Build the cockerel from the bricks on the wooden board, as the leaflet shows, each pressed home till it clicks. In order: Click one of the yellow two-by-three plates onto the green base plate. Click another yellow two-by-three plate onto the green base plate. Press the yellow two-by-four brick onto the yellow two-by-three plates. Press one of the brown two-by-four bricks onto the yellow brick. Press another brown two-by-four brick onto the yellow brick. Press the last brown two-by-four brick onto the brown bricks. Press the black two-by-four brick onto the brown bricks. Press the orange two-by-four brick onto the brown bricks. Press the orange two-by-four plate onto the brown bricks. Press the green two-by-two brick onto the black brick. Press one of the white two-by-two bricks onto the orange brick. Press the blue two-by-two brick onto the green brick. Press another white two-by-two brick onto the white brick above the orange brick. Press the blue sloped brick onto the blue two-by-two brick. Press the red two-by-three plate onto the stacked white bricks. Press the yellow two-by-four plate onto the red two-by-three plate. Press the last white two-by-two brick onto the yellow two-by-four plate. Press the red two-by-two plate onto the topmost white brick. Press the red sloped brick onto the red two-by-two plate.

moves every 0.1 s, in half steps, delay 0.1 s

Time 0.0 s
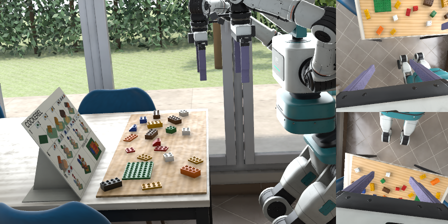C518 R518619733500600500501500400128e554565797 L547604659500600500499500600128e605560617

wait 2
L502500496500498500500
L502498490502494501500
L503498484501492503500
L503498477503490503500e519506491
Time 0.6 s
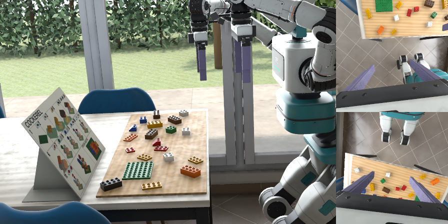C518 R518619733500600500501500400128e554565797 L547604657499600501496499600128e606560616

L506498472504486502500e526508490
L508498466506484502500e529514484
L508500460505482504500e532518481
L512502457507480505500e535522480
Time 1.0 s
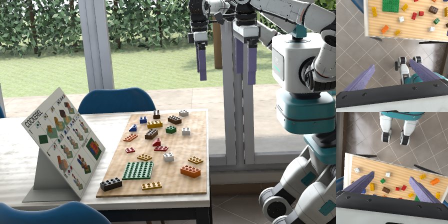C518 R518619733500600500501500400128e554565797 L549604649496600504483495598128e613564612

L514504458509478504500e535526478
L514508456510476502500e534530477
L515514454511476500500e532536477
L516518457513476501500e532542477
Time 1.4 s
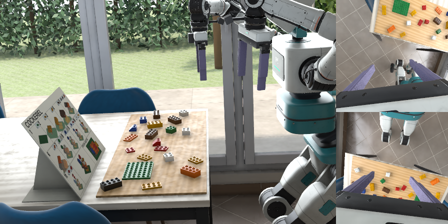C518 R518619733500600500501500400128e554565797 L552605639492599512466486593128e621571607

L515522461515478500500e530546476
L514526467515478500500e524550475
L510530472516480498500e519554476
L508536477517482496500e511556479
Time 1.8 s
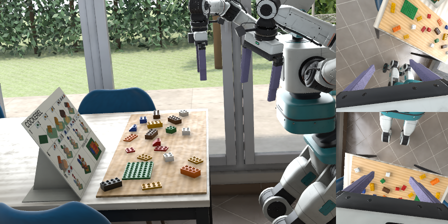C518 R518619733500600500501500400128e554565797 L555610632489597521453476585128e625580602

L504538485518484494500e504558480
L501540494518488494500e497558481
L496540505516492494500e487558484
L490540513514494493500e478556486
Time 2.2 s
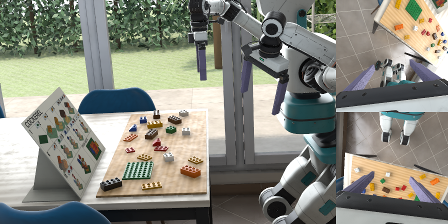C518 R518619733500600500501500400128e554565798 L555619630489593534443466575128e627593598

L488538519514496493500e468554488
L484534526512500492500e463550491
L479530533508502491500e452542495
L477526538504504491500
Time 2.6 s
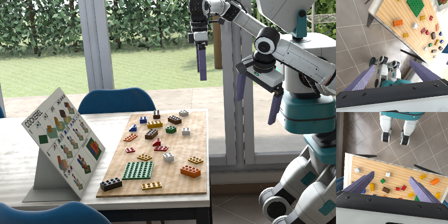C518 R518619733500600500501500400128e554565798 L552627635493590543440462570128e621605595

L476520540501506492500e443528502
Re500494500 L476514540499506493500e444514504
Re500500500 L476510542494504493500e444504509
Re500504500 L473504543491504496500e436498512
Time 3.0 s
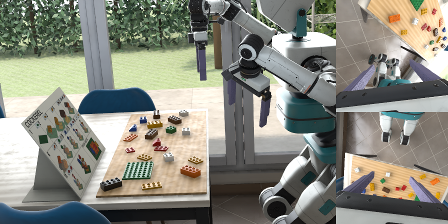C518 R518619733500600500501500400128e554564798 L547631643501590544440465572128e608611595

Re502502501 L474498539488506497500e442488514
L477496534486504496500e450478515
L478492530484502497500e452474516
L482490527483500499500e455472518
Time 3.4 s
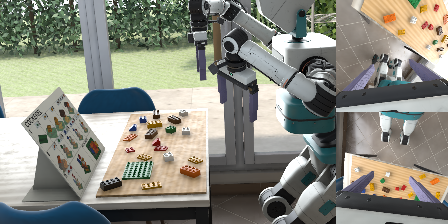C518 R518619733500600500501500400128e554565797 L541631652505594535441475577128e595609598

L483490523482500501500e462468518
L486488518481500503500e468464519
L486486513481498503500e472464519
L487486510481496503500e477464518
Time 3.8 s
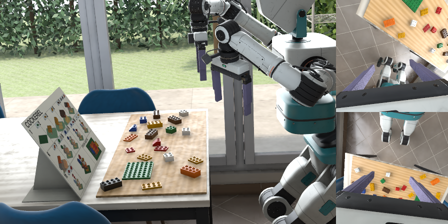C518 R518619733500600500501500400128e554565797 L538628656505598520441486580128e586602602

L490488509483496504500e482466516
L491488507485496504500e487470514
L492488503485498504500e490472513
L493488501488498503500e493474512
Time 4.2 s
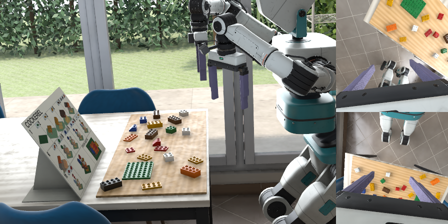C518 R518619733500600500501500400128e554565797 L535625658502600506439496579128e581592606

L496490500490496502500e496480509
L496494498493496501500e497486507
L497496501
L499498502497500501500
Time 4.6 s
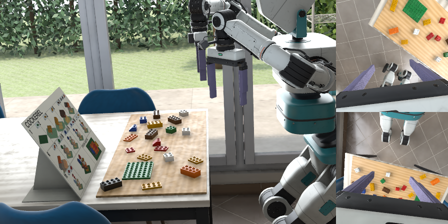C518 R518619733500600500501500400128e554565797 L534623658501600500437500578128e580589608

hold
hold
hold
B500500503
B500500511
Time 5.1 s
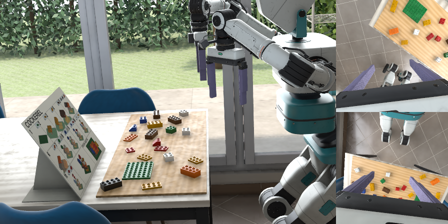C518 R518619733500600500501500400128e554565797 L534623658500600500437500578128e580589608

B500500520
R501500498 L501500498 B500500529
L501500498 B500500537
L501500498 B500500545
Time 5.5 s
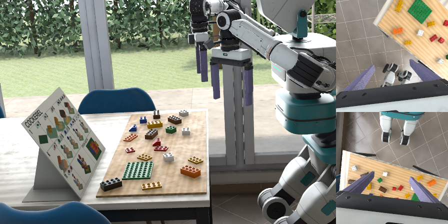C518 R519619725500600500508500400128e549565791 L540623651500600500432500573128e591589604

L501500498 B500500552
R501500498 B500500558
B500500564
B500500569
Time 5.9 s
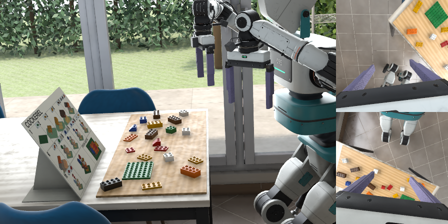C518 R521619706500600500525500403128e540565775 L555623637500600500420500561128e614589600

B500500573
L503500499 B500500576
B500500579
R501500498 B500500580
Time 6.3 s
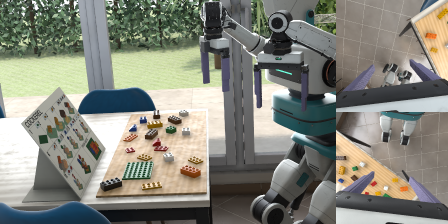C518 R529619685500600500544500410128e534565759 L575623625500600500410500543128e638589599

B500500579
B500500578
B500500576
B500500573
